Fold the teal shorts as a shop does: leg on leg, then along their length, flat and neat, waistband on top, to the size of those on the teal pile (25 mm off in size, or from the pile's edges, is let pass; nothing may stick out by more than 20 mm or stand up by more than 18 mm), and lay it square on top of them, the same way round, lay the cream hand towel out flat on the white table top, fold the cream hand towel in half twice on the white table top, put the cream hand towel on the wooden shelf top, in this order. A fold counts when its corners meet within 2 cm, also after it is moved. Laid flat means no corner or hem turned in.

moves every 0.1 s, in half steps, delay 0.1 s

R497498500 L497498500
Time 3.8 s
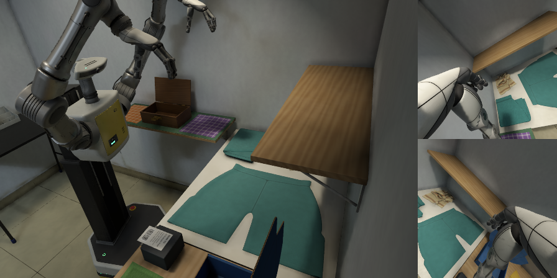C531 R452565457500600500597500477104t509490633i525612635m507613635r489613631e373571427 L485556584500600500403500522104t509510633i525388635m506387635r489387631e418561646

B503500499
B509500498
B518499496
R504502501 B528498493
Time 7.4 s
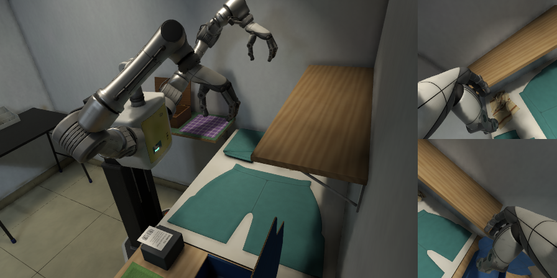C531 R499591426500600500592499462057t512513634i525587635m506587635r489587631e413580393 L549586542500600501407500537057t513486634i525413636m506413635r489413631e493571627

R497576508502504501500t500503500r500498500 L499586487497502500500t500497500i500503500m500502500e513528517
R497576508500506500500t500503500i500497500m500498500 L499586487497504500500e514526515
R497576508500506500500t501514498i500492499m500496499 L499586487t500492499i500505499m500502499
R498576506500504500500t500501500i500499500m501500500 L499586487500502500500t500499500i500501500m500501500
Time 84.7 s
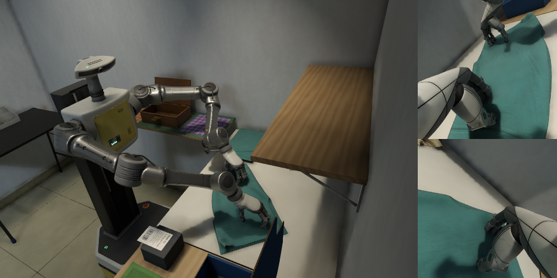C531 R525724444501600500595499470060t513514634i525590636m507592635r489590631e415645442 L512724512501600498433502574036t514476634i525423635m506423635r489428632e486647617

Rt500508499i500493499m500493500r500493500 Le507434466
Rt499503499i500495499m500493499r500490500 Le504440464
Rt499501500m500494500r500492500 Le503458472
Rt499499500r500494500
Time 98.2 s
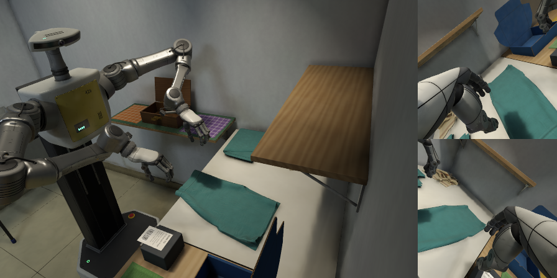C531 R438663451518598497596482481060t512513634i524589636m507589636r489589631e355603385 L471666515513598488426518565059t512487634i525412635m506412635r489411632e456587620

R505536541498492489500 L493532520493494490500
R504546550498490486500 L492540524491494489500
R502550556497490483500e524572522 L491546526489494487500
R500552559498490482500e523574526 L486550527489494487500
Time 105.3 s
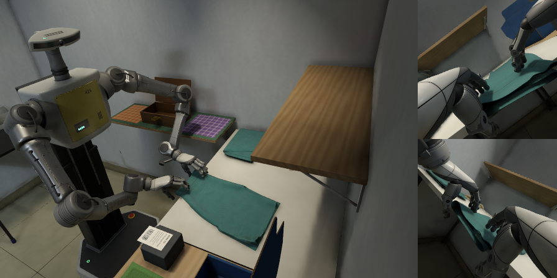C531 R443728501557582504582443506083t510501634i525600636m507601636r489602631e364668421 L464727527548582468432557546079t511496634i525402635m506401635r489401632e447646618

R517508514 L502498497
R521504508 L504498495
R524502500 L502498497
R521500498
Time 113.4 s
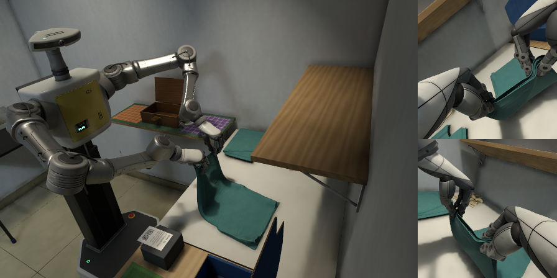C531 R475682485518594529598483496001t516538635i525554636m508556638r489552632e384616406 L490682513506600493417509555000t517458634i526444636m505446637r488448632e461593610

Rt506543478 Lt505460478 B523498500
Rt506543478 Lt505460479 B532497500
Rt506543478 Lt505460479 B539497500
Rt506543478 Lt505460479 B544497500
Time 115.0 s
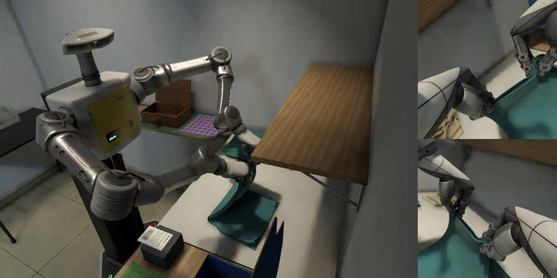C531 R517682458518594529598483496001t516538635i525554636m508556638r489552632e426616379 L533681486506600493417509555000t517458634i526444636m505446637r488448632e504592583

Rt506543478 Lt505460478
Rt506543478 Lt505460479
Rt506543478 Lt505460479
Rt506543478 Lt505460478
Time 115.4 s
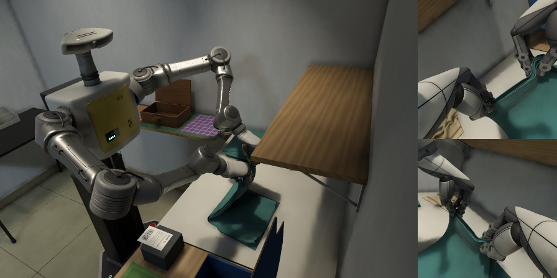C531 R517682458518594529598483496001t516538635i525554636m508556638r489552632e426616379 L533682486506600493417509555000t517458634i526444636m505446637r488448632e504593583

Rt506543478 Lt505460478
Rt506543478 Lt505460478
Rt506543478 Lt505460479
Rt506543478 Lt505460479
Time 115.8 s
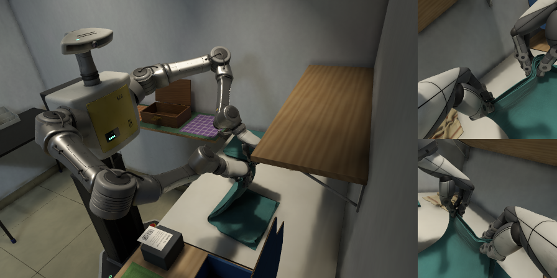C531 R517682458518594529598483496001t516538635i525554636m508556638r489552632e426616379 L532681486507600493417509555000t517458634i526444636m505446637r488448632e504593583

Rt506543478 Lt505460478
Rt506543478e502502501 Lt505460478e501502496
Rt506543478e503502500 L497496500t505460478e500504497
Rt506543478 Lt505460479e499506502
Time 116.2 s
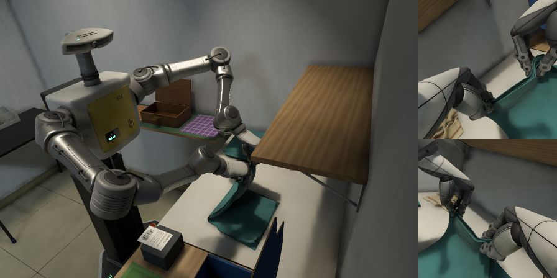C531 R517682458518594529598483496001t516538635i525554636m508556638r489552632e426617379 L532681486506600493417509555000t517458634i526444636m505446637r488448632e504593583

R498494499t506543478e503502500 Lt505460479e498508499
Rt506543478e503502500 Lt505460478e498508499
Rt506543478e504502498 L497496500t505460478e497510500
Rt506543478e504504498 Lt505460478e497510500
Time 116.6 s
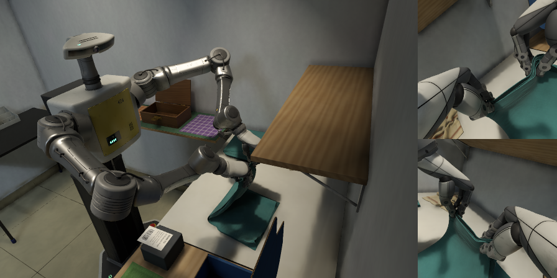C531 R518681458518594529598483495001t516538635i525554636m508556638r489552632e426617379 L533681486506600493417509555000t517458634i526444636m505446637r488448632e503594584

R496496499t506543478e501504498 Lt505460479e496510499
Rt506543478e501504498 Lt505460479e496512499
Rt506543478e501504498 Lt505460478e494514501
Rt506543478e501504498 Lt505460478e494514501
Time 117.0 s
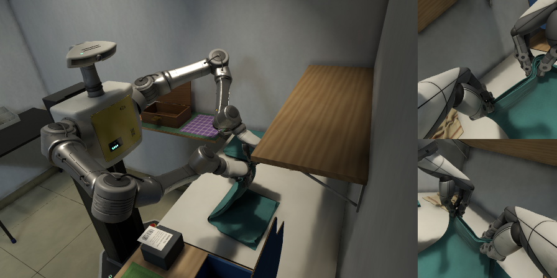C531 R517682458518594529598483495001t516538635i525554636m508556638r489552632e426618378 L532681486506600493417509555000t517458634i526444636m505446637r488448632e502596585

Rt506543478e500504500 Lt505460478e494514501
Rt506543478e500504500 Lt505460479e494514501
Rt506543478e500504500 Lt505460479e493514500
Rt506543478e499506502 Lt505460478e493516500
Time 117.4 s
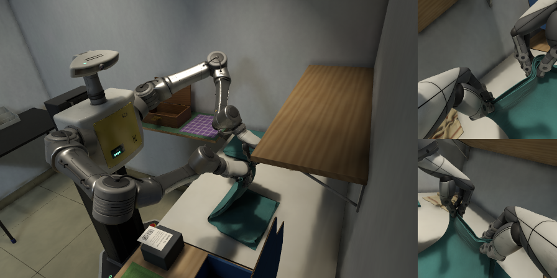C531 R517681458518594529598483495001t516538635i525554636m508556638r489552632e426619378 L532681486507600493417509555000t517458634i526444636m505446637r488448632e500599586

Rt506543478e499506502 Lt505460478e493518500
Rt506543478e499504502 Lt505460478e493516500
R497498498t506543478e498506503 Lt505460479e493516500
Rt506543478e498506503 Lt505460479e493518500
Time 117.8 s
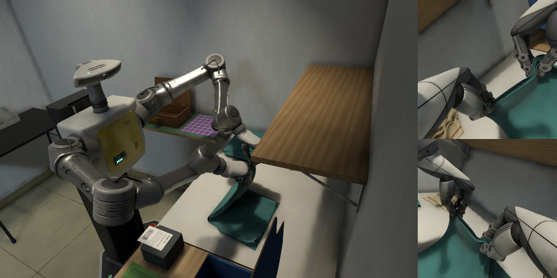C531 R517681458518594529598483496001t516538635i525554636m508556638r489552632e426621378 L533681486507600493417509555000t517458634i526444636m505446637r488448632e498602587

Rt506543478e498506503 L497498498t505460478e493518500
Rt506543478e496506505 Lt505460478e491518499
R496498499t506543478e498506503 L497498500t505460478e494516498
Rt506543478e498504503 L497498500t505460479e496512499
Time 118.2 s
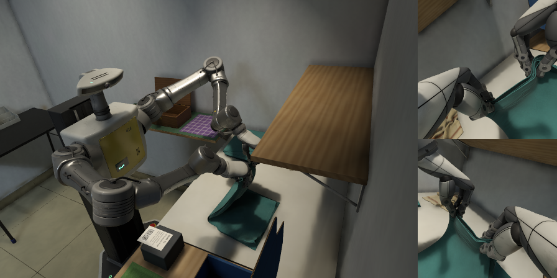C531 R517682458518594529598483495001t516538635i525554636m508556638r489552632e425622378 L532681486506600493417509555000t517458634i526445636m505446637r488448632e496606588

Rt506543478 Lt505460479e499508494
Rt506543478 Lt505460478
R498500499t506543478 Lt505460478
Rt506543478 Lt505460478
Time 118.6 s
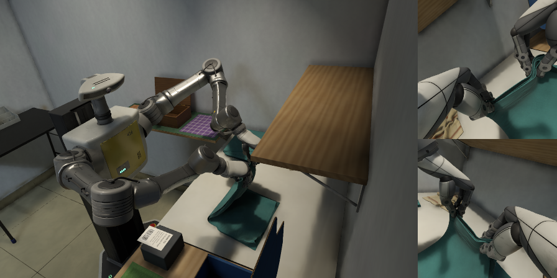C531 R517681458518594529598483495001t516538635i525554636m508556638r489552632e424622378 L532681486506600493417509555000t517458634i526444636m505446637r488448632e495608589

Rt506543478 Lt505460479
Rt506543478 Lt505460479
Rt506543478 Lt505460478
Rt506543478 Lt505460478
Rt506543478 Lt505460478
Rt506543478 Lt505460479
Rt506543478 Lt505460479
R498500496t506543478 L500500497t505460478
R502504494t506543478 L504504495t505460478
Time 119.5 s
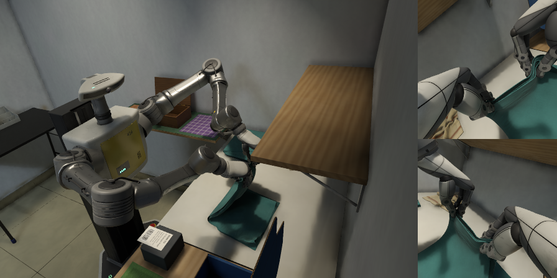C531 R517682458518594529598483496001t516538635i525554636m508556638r489552632e424623378 L532681486506600493417509555000t517458634i526444636m505446637r488448632e495608589

R507510493502500501500t506543478 L509510494502500501500t505460478
R513516489502500504500t506543478 L513516492t505460479
R518522486t506543478 L517522487502500504500t505460479
R520524482502500504500t506543478 L521526485502500504500t505460478
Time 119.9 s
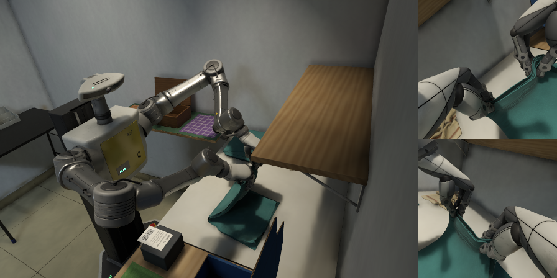C531 R520685456516594530599484495001t516538635i525554636m508556638r489552632e425624379 L535685484505600494417508555000t517458634i526444636m505446637r488448632e496609587

R520526482t506543478 L523528485503500502500t505460478
R522526484502500504500t506543478 L523528485503500502500t505460478
R523528482502500504500t506543478 L523528485503500502500t505460479
R523528482502500504500t506543478 L523528485502500504500t505460479
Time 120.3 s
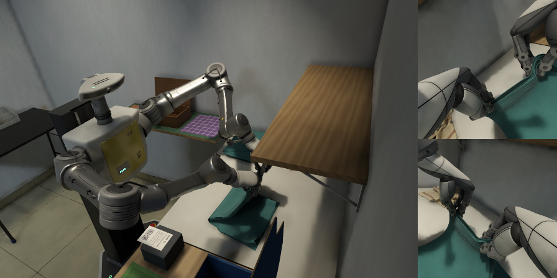C531 R525691453513594532599488495001t516538635i525554636m508556638r489552632e427627380 L540691481502600496417504555000t517458634i526445636m505446637r488448632e499611581

R523528482t506543478e512512511 L523528485502500504500t505460478
R523526482503500502500t506543478e516506516 L523526485503500502500t505460478
R523526482503500502500t506543478e514510515 L522528484503500502500t505460478e514512461
R523526482502500504500t506543478e515516513 L522528484t505460479
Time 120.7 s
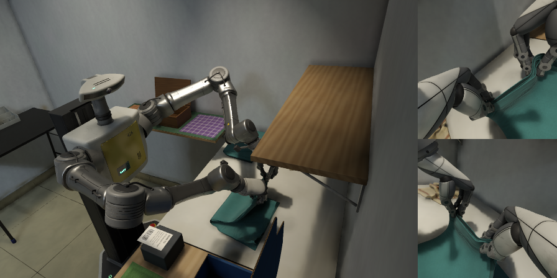C531 R531698450511594534599490495001t516538635i525554636m508556638r489552632e430630382 L546698478499600498417500555000t517458634i526445636m505446637r488448632e502615575

R521528481t506543478e519512518 L524526483502500501500t505460479
R523528482500500503500t506543478e519508521 L523528485502500504500t505460479
R523528482502500504500t506543478 L523528485502500504500t505460478
R523526482t506543478 L523526485503500502500t505460478
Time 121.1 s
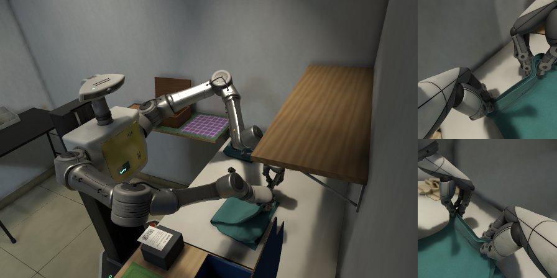C531 R536704446508593535600494495001t516538635i525554636m508556638r489552632e433632385 L551704474496600500417497555000t517458634i526445636m505446637r488448632e505617568

R523526482502500501500t506543478 L523526485503500502500t505460478
R523526482502500504500t506543478 L524526483t505460479
R524526480502500504500t506543478 L524526483502500504500t505460479
R526524481502500504500t506543478 L524526483502500504500t505460478
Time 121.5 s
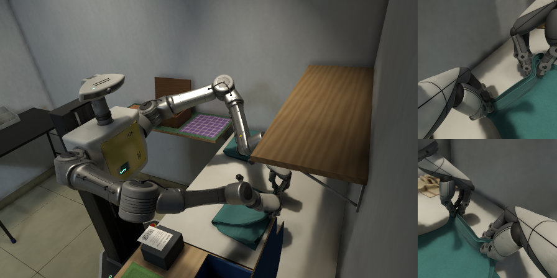C531 R542710443505593537600497495001t516538635i525554636m508556638r489552632e436633390 L557710471494600502417494555000t517458634i526445636m505446637r488448632e507621561

R523524482t506543478 L524524483503500502500t505460478
R519520484500502503500t506543478 L521520485503500502500t505460478
R514516488t506543478 L515516489t505460479
R510510490502500501500t506543478 L511510491502500501500t505460479e502510470
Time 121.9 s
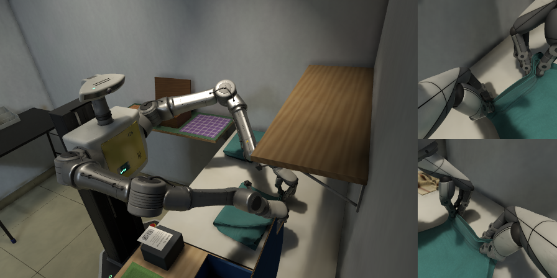C531 R547716439503592539600499495001t516538635i525554636m508556638r489552632e441636396 L562716467490599504417490555000t517458634i526445636m505446637r488448632e508625553

R505504494t506543478 L506504495t505460478
Rt506543478 Lt505460478
R496498499t506543478 Lt505460478
Rt506543478 Lt505460478
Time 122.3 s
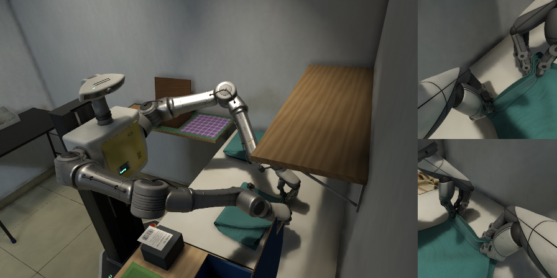C531 R549717438502592539600500495001t516538635i525554636m508556638r489552632e442639397 L564717466490599504417489555000t517458634i526445636m505446637r488448632e508625550

Rt506543478 Lt505460478
Rt506543478 L497500500t505460478
R498502499t506543478 L500504500t505460478
R501504496t506543478 L502506497t505460478
R502506494t506543478 L504508495t505460478
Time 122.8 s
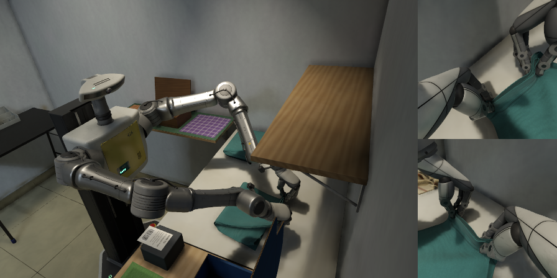C531 R549717438502592539600500495001t516538635i525554636m508556638r489552632e442639397 L564717467490599504417489555000t517458634i526445636m505446637r488448632e508626550

R504506495t506543478 L505508496t505460478
R504506495t506543478 L505508496t505460478
R504506495t506543478 L502508497t505460478
Rt506543478 L501506498t505460478
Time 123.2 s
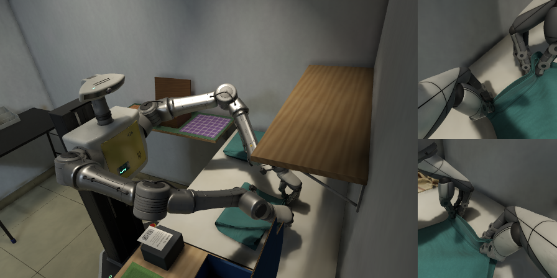C531 R551719437502592539600500495001t516538635i525554636m508556638r489552632e443642399 L565720466490599504417489555000t517458634i526445636m505446637r488448632e509628548

Rt506543478 Lt505460478
R496496499t506543478 Lt505460478
Rt506543478 Lt505460478
Rt506543478 Lt505460478
Rt505540480i494479489m498485491r500501500 Lt505463481i493524488m500513492r500499500
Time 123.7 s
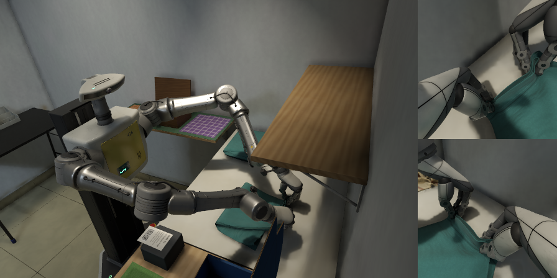C531 R551720437502592539600500495001t516538635i525554636m508556638r489552632e443643399 L566721465490599504417489555000t517458634i526445636m505446637r488448632e509629548

Rt502522491i498497498m499499496r500510501 Lt501482491i497506497m501499497r500491501
Rt498495499i501519502m501517500r500521501 Lt498509499i500484500m501482499r500479501
Rt497479500i500527500m502523499r500530500 Lt496524500i501476500m501469501r500470500
Rt496473501i499525499m501520499 Lt495529501i499477499m500475499r501476500
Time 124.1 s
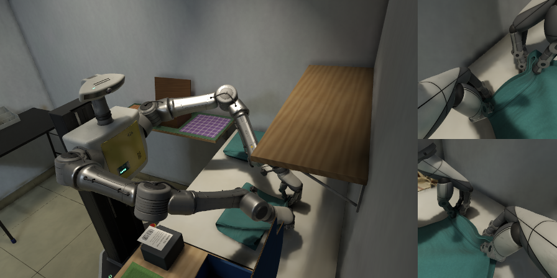C531 R551720437502592539600500495009t517539633i526564637m506565637r489566633e443643399 L566721465490599504417489555006t517459632i526437636m506436636r488435633e509629548

Rt497480500i499517497m501515498r500513499 Lt497521501i499483499r501487499
Rt499494500i499506499m501507500 Lt499507500i499493499m500497498
Ri500501500 Lt500500501i500498500r500499499
Rt500502500i500498500 Lt500498500
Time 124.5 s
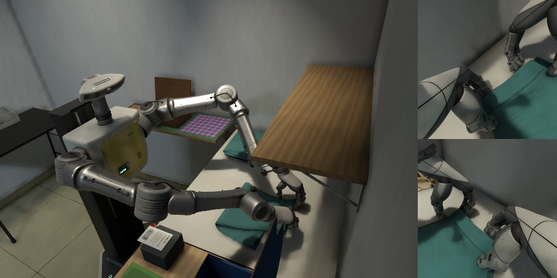C531 R551720437502592539600500495052t513516634i525585635m507584635r489584632e443643399 L566721465490599504417489555052t513484634i525416635m506416635r489416632e509629548

Ri500498500
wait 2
R496496499
R498496499 L500496497
R500496497 L501494496
R502496497 L504494495
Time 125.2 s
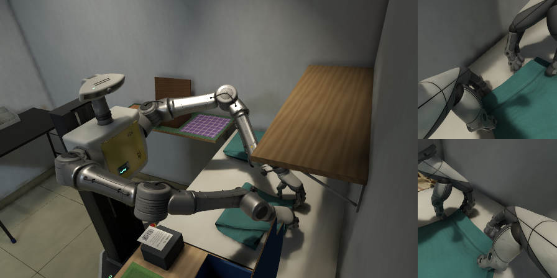C531 R551720436502592539600500495050t513518634i525583635m506584636r489584631e443643399 L566721465490599504417489555050t513482634i525416636m507416635r489416631e509629548

R502494497 L504496495
R502494497 L502496497
R501494496 L502496497
R500496497 L502494497
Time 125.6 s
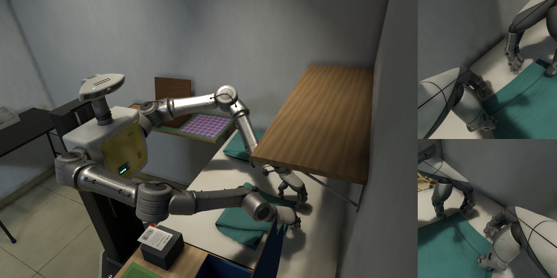C531 R553719436502592539600500495050t513518634i525583635m506584636r489584631e443645400 L567720464490599504417489555050t513482634i525416636m507416635r489416631e509629546

R501496496 L502496497
R502496497 L504496495
R501496498 L504496495
R500496497 L502494497
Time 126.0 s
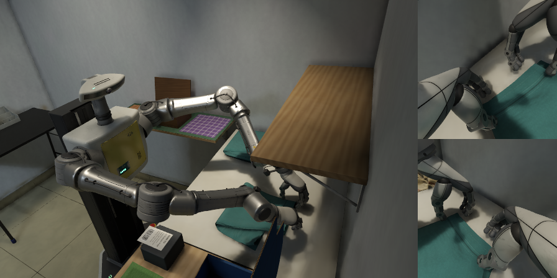C531 R554719435502592539600500495050t513518634i525583635m506584636r489584631e444646401 L569720463490599504417489555050t513482634i525416636m507416635r489416631e509629545

R501490496 L502492497
R502482497 L502484497
R501474498 L501474496
R498468499e506486509 L500466497e497486490
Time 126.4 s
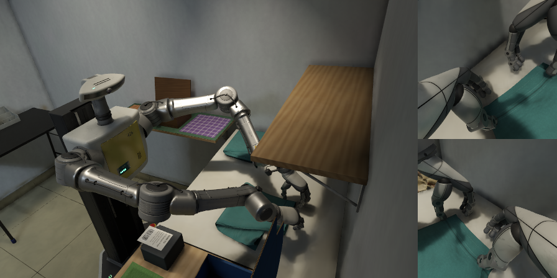C531 R555717434502592539600500495050t513518634i525583635m506584636r489584631e444646402 L570718463490599504417489555050t513482634i525416636m507416635r489416631e509629544

R496462499 L497462500e497480490
R492458501 L493460503
R486458505 L488460506
R480462510 L481462509
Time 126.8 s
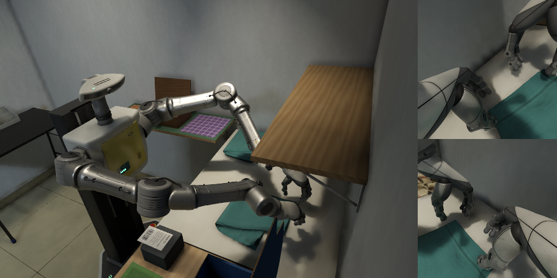C531 R555710434502592539600500495050t513518634i525583635m506584636r489584631e444640401 L570711463490599504417490555050t513482634i525416636m507416635r489416631e508624545

R479472512 L481472509
R486484505 L488484506
hold
hold
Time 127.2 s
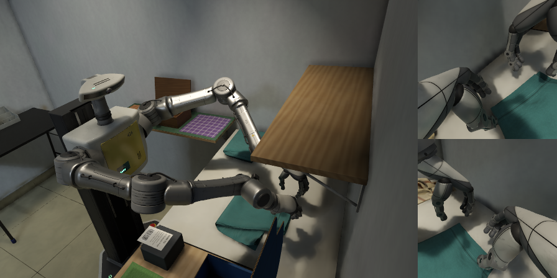C531 R553704436502592539600500495050t513518634i525583635m506584636r489584631e442634398 L567705464490599504417490555050t513482634i525416636m507416635r489416631e507620548

hold
R485496504496500502500t500497500i500503500m500503500r500503500 L489496505t499503500i500497500m500498501r500497500
R474494506494498505500t499494500i500507500m500506500r500506500 L480494508t499506500i500494500m500494501r500493500
R463494508491498506500t499491500i500510500m500509500r500509500 L469492515502500501500t498509500i500491500m500491500r500490500
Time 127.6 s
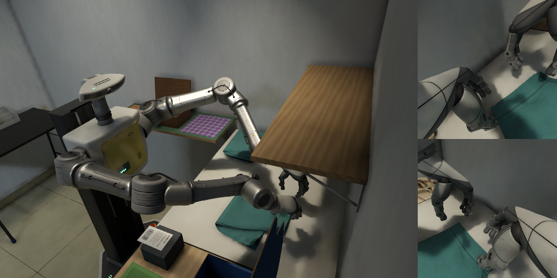C531 R552705436501592538600500495050t513517634i525584635m506584636r489585631e442634398 L567705464490599504417489555051t513482634i525416636m507415635r489415631e507620549

R451496509489498509500m500507500r500507500 L462494519r500493500
R439496510486498509500e489452495 L453494521503502502500
R432494513485498511500r500502500e486448495 L448494524503504502500
R431496514485496511500e487454498 L446494527505504504500
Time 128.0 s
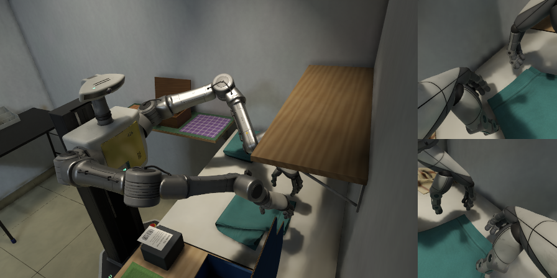C531 R542704437496595530600506496068t512509634i525593635m506593636r489593632e439624396 L560705468489599505418488555068t512491634i525407636m507407635r489406631e506617554

R431498514486498512500e488460499 L446496527505502504500
R432498513486498512500e488466499 L445498525505502504500
R432496513487498511500e489464502 L446500523504504505500
R431500514487500511500e489468502 L445500525504504505500
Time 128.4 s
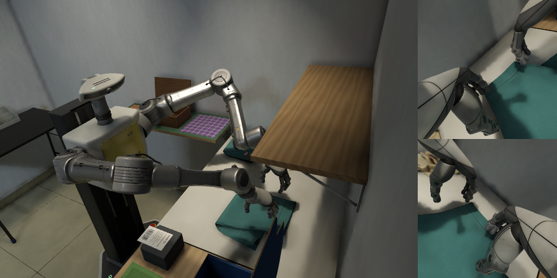C531 R528704439488597520599513496069t512508634i525594635m507593636r489594632e435613395 L548704474488599509419485557069t512491634i525407636m507406635r489406631e505613562

R429502516487502511500e490472503 L443500528504504505500
R424506517487504511500 L439506527505506506500
R421510517489508512500 L437512529507506507500e494492515
R423516514489510512500 L439518527507506507500e496494512
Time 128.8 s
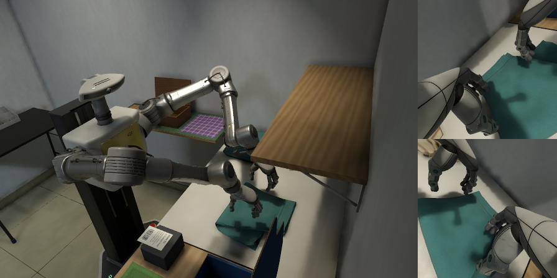C531 R513705442481598511598520493069t512508634i525594635m506593636r489594632e432606395 L536705480485598512422481559069t512491634i525407636m507406635r489406631e503612568

R429522513490510510500 L442520525505506506500e499502512
R446526513493506507500 L453524521504506505500
R460532511496504505500 L465530514502504504500
R474540509 L479538509
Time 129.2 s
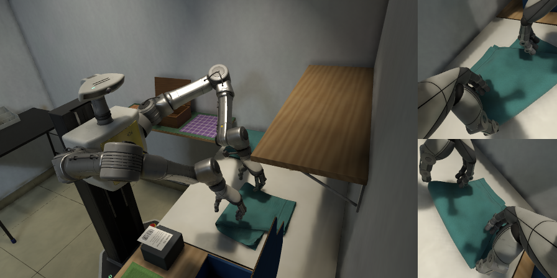C531 R499709445476597505596525485069t512508634i525594635m506593636r489594632e431604395 L524709485481597516425475562069t512491634i525407636m507406635r489406631e502612572

R486542505 L488542503
R494538505 L492538501
R498530503500500500500e514522508 L494528501
R496516502e510512507 L497514500
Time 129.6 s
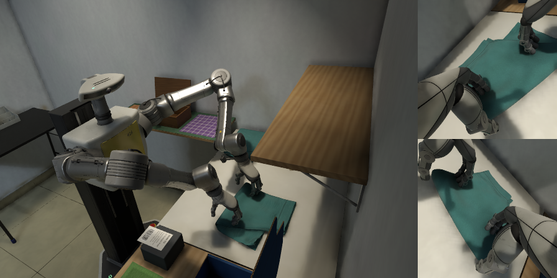C531 R495718446475597505595526484069t512508634i525594635m506593636r489594632e433610394 L522718487480597517426474562069t512491634i525407636m507406635r489406631e504617572

R497502500 L497504500
Rm500501500
Li500499500
Rm500501500
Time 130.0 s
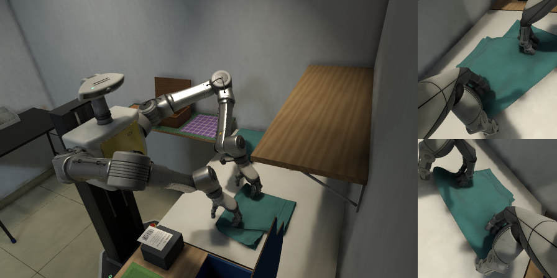C531 R495720447475597505595526484069t512508634i524594635m506593635r489594632e434611395 L521720487481597516426475562068t512491634i525407636m507407635r489406631e504619572

Ri501500500 L497502500m500499501
R498502499 Li500498499
Rm500502500
L498502499
hold
Ri501501501 Lm500498500
hold
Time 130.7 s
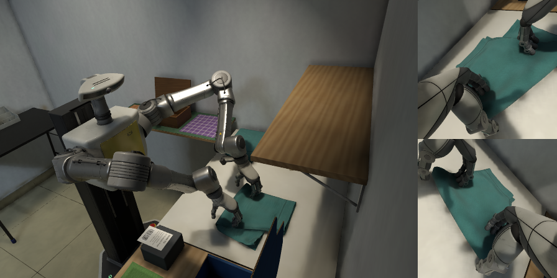C531 R495720447475597505595525484069t512508634i525593635m506593635r489594632e434611395 L521720487481597516426475562068t512492634i525407635m506407635r489406631e504619572

Li500498501 B494499501
B482498502
B469497504
B458496506
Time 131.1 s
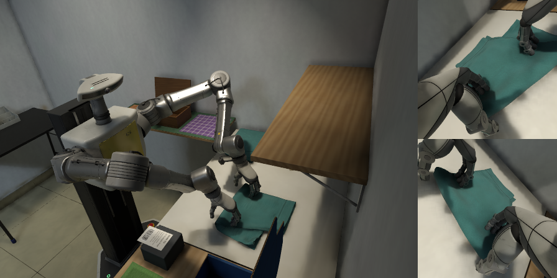C531 R492720448475597505595525484071t512508634i525595636m506595635r489594632e432611396 L518720488481597516425475562071t512492634i525404635m506404635r489406631e501619573

Ri500499500 B449495507
Ri500498499 Li500502500 B442494508
Li500503500m500502500 B437493509
Rm501499501 B435492509
